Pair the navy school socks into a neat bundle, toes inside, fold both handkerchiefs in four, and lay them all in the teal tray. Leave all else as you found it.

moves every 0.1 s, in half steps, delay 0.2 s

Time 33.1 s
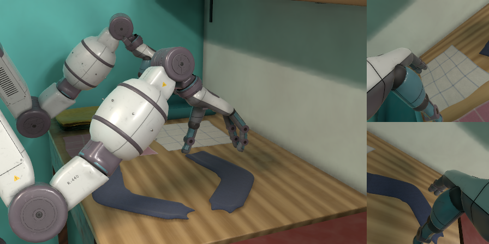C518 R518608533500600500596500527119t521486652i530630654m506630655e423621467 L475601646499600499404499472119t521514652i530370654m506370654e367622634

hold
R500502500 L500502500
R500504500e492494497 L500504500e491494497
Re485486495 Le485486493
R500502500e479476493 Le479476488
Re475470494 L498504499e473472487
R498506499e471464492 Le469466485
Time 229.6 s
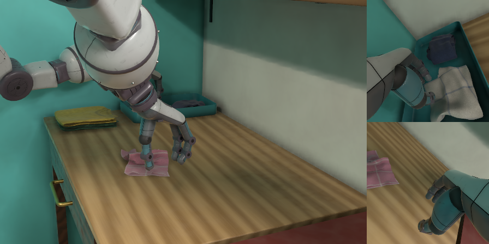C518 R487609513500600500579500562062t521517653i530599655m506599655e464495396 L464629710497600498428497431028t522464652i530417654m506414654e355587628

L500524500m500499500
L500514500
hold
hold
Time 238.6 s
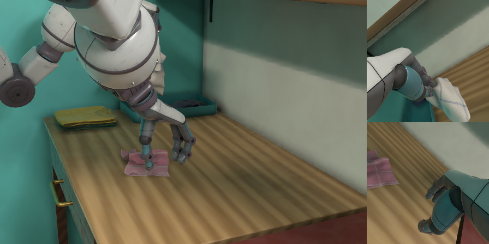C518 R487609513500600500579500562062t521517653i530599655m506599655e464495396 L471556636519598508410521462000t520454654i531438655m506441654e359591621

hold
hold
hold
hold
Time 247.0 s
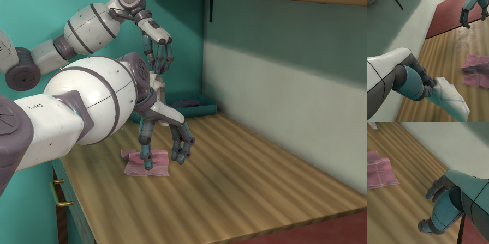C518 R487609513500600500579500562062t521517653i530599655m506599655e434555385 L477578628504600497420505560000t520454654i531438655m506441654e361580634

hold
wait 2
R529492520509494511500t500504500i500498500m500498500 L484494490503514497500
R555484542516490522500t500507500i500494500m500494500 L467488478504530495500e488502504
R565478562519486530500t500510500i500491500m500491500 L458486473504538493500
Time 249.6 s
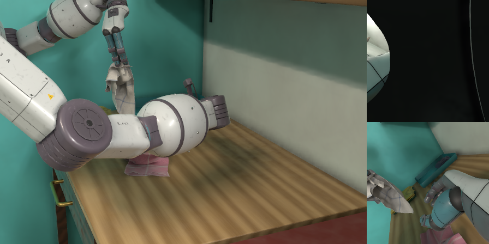C518 R478608592413537531534501594034t522531653i530585655m506586654e444579465 L448567610520598496498505600000t520454654i531438655m506441654e345566652

hold
hold
hold
hold
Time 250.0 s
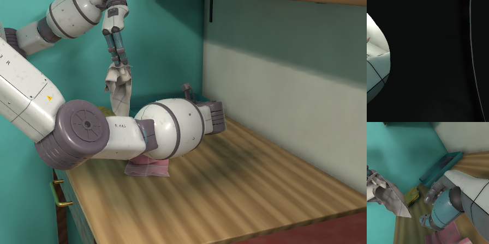C518 R475608594411534531533500594034t522531653i530585655m506586654e443580468 L448567609520598496498505600000t520454654i531438655m506441654e345566652

R499500502 L499500502
hold
hold
hold
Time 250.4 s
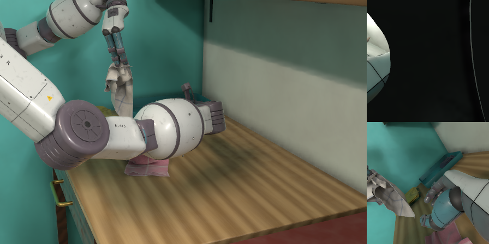C518 R475608594411535531533500594034t522531653i530585655m506586654e443580468 L448567610520598495498505600000t520454654i531438655m506441654e345566652

hold
hold
hold
hold
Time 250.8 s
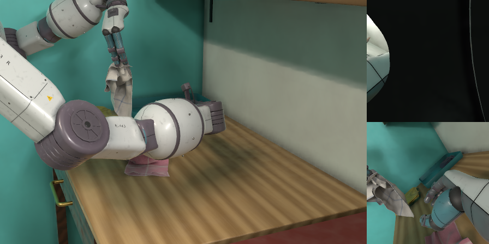C518 R475608594411535531533500594034t522531653i530585655m506586654e443580468 L448567610520598496498505600000t520454654i531438655m506441654e345566652

R488486504500506500500t500501500i500499500
R474474508500514500500t500505499i500497499m500498499e485514457
R463472511500518500500t500501500i500499500m500499500e478520446
R460478512500518500500t500502500i500498500m500499500
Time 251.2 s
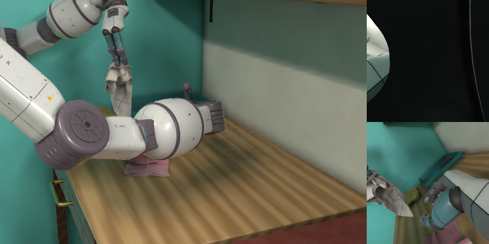C518 R475608594411535531533500594034t522531653i530585655m506586654e443580467 L448567610520598496498505600000t520454654i531438655m506441654e345566652

R456490519501518503500t500506499i500496500m500498500
R456496523502518501500t500499500i500500501m500499500
R457502526502518501500i500502500
R458506524500520500500
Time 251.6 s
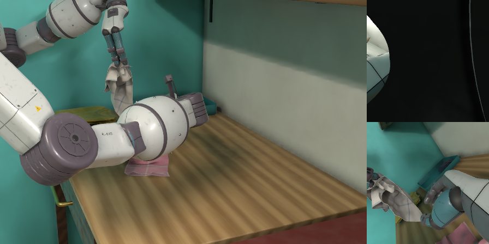C518 R467603598416535542545500589027t522535653i530581654m506584654e438584458 L448567609520598495498505600000t520454654i531438655m506441654e345566652

R459512522499520502500
R461512521500518500500
R474508514
R489504507502504501500
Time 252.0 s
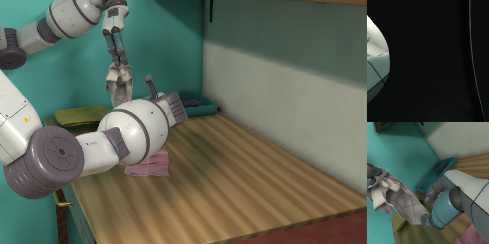C518 R459604603422535553556501583030t521533653i530583654m506583654e432589453 L448567610520598495498505600000t520454654i531438655m506441654e345566652

hold
hold
hold
hold
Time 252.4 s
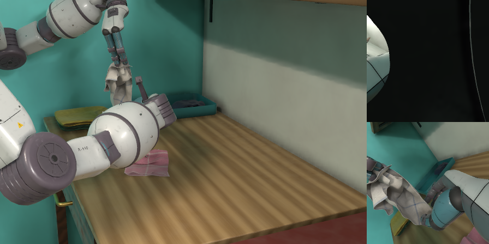C518 R456605605425534557560500580030t521533653i530583654m506583654e429591452 L448567610520598495498505600000t520454654i531438655m506441654e345566652

hold
hold
hold
hold
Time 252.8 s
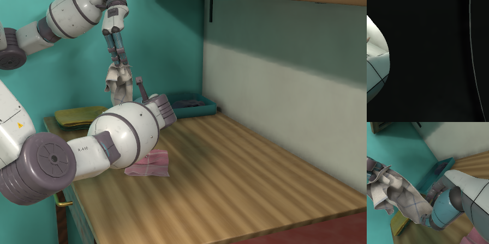C518 R456605605425534557560500580030t521533653i530583654m506583654e429591452 L448567610520598496498505600000t520454654i531438655m506441654e345566652

hold
hold
hold
hold
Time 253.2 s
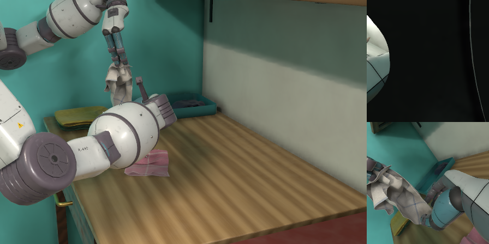C518 R456605605425534557560500580030t521533653i530583654m506583654e429591452 L448567610520598496498505600000t520454654i531438655m506441654e345566652

hold
hold
hold
Rt500501500i500499500m500499500
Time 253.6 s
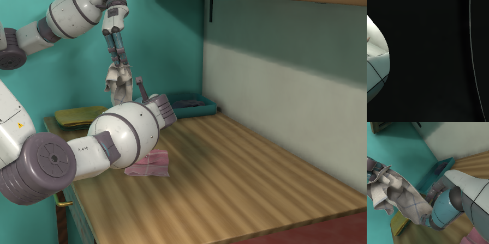C518 R456605605425534557560500580030t521533653i530583654m506583654e429591452 L448567610520598496498505600000t520454654i531438655m506441654e345566652

R499500502t500504500i500496500m500496500
Rm500495500
Rt500504500i500496500m500495500
Rt500503500i500496500m500495500
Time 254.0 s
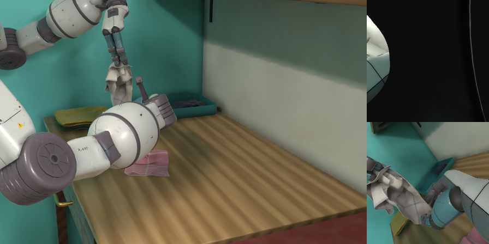C518 R456605605425534557560500580025t522535653i530581654m506581654e429591452 L448567610520598496498505600000t520454654i531438655m506441654e345566652

Rt500503500i500496500m500495500
Rt500503500i500495500m500495500
Rt500503500i500495500m500495500
Rt500503500i500495500m500495500
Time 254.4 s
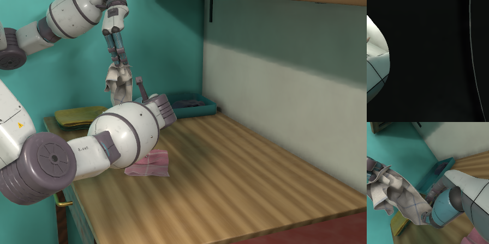C518 R456605605425534557560500580016t522539653i530576654m506574654e429591452 L448567610520598496498505600000t520454654i531438655m506441654e345566652

Rt499503500i500495500m500495500
Rt499503500i500495500m500495500
Rt500504500i500495500m500495500
Rt500504500i500495500m500495500
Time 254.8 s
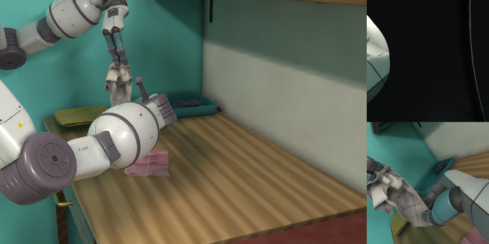C518 R456605605425534557560500580007t522542653i530570655m506569654e429591452 L448567610520598496498505600000t520454654i531438655m506441654e345566652

Rt500504500i500494500m500495500
Rt500504500i500494499
Rt500505500
Rt500506500
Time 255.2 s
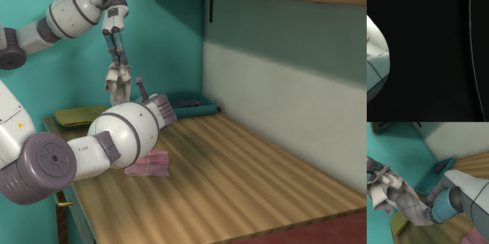C518 R456605605425534557560500580000t521546653i530564655m506562655e429591452 L448567610520598496498505600000t520454654i531438655m506441654e345566652

Rt500502499i500497499
Rt502516494i499488495m501495497
Rt504530488i498479491m501490495
R498500499t505539482i498473487m501487493
Rm501488493
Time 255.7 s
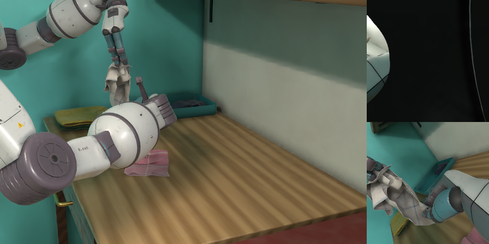C518 R456605605425534557560500580000t521547654i530564655m506561655e429591452 L448567610520598496498505600000t520454654i531438655m506441654e345566652

hold
R497500501
hold
R499502502
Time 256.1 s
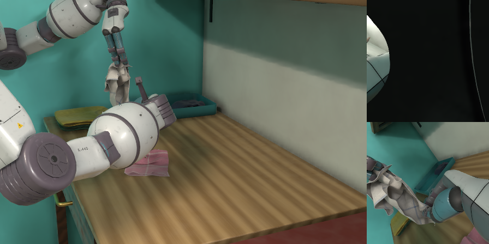C518 R456605605425534557560500580000t521549653i530561655m510560654e429591452 L448567610520598495498505600000t520454654i531438655m506441654e345566652

R499502502
hold
R497500501
R497500501
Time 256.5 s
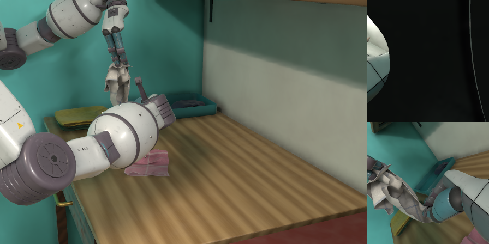C518 R456605606425534557560500580000t521548654i530561655m510560654e429591452 L448567610520598496498505600000t520454654i531438655m506441654e345566652

hold
hold
hold
hold
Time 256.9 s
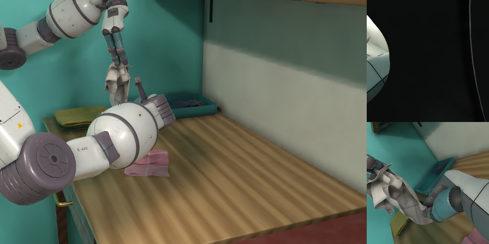C518 R455605606425534557560500580000t521548654i530561655m510560654e429591453 L448567610520598496498505600000t520454654i531438655m506441654e345566652

hold
hold
R501500498
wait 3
R514486484495504490500 L505498498496490501500
R529474465489508482500 L508498494494478500500
